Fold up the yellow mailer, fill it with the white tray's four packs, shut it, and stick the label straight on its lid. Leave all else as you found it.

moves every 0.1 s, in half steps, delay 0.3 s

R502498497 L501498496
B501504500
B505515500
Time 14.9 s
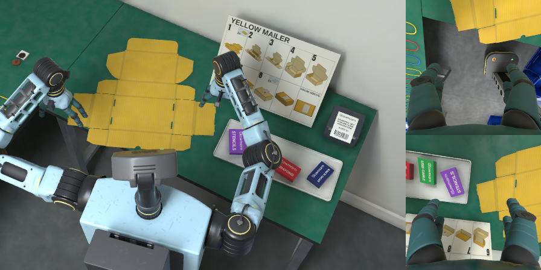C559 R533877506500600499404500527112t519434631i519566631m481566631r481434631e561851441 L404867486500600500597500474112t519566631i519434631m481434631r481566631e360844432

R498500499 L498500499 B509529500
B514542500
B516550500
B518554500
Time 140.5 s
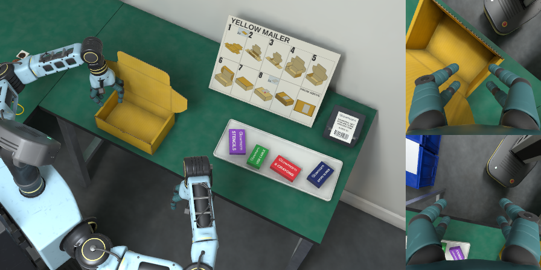C559 R513882410497600494402498520090t518447631i519553631m481553631r481447632e509840335 L437888517522596483406517472050t519533631i519467631m481467631r481533631e353860513

R607490332504482498500 L523466455465410477500
R605490331502482497500 L523466455465412477500
R605490331502482497500 L523468455465412477500
R607490332504482495500 L523468455465412477500
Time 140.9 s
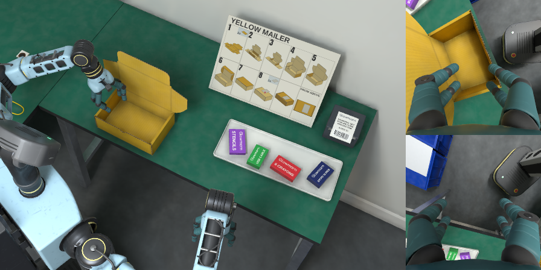C559 R529881385498600497401498511090t518447631i519553631m481553631r481447632e498840316 L441883511541589482432517429050t519533631i519467631m481467631r481533631e346859511

R600490340504484495500 L522468456466414478500
R572492379502488497500 L517476465475438483500
R542494427 L509486479486462489500
hold
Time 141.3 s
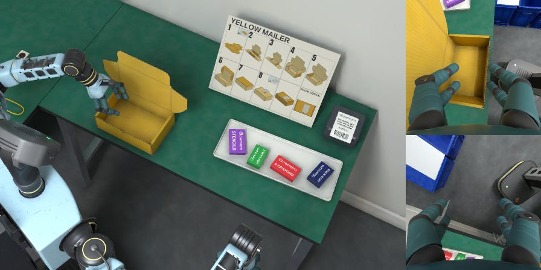C559 R545880360499600500400499501090t518447631i519553631m481553631r481447632e491840309 L446878504558581491474508404050t519533631i519467631m481467631r481533631e341857510

L498496499497494498500
L497498500
hold
hold
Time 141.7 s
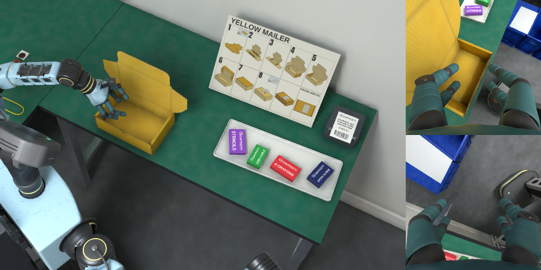C559 R553879348499600501400499497090t518447631i519553631m481553631r481447632e490839308 L448875501564577498496500400050t519533631i519467631m481467631r481533631e340857510

B500498505
B501493515
B502488526
B503483536
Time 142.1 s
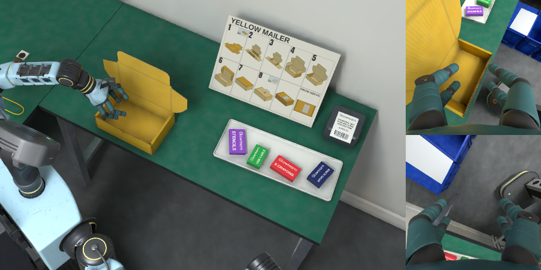C559 R553879348500600500400500497090t518447631i519553631m481553631r481447632e490839308 L447875501564577497496500400050t519533631i519467631m481467631r481533631e340857509

B503479546
B504474556
B505471564
B506468570
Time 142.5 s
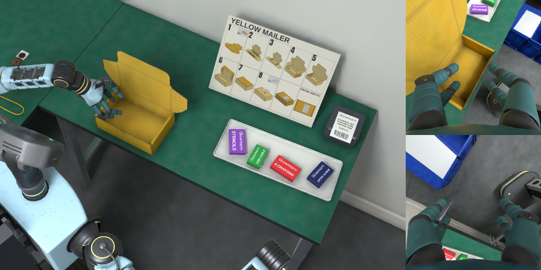C559 R562879360500600500401500487090t518447631i519553631m481553631r481447632e503839314 L442875502564577504506500400050t519533631i519467631m481467631r481533631e334857500

B507465576
B507463580
B508462583
B508462584
